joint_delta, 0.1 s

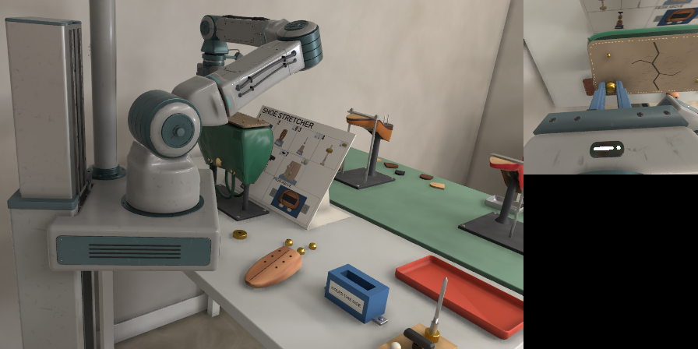R joints -27 66 93 99 -67 89 -85, 172 497 288, 1 1 -100, 53 -85 0, 19. Torso joints 555. Base. Camera 104 -886 555, 16 93 -32, 99 -14 9

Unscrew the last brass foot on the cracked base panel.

R494532525497474534247515 B500500500
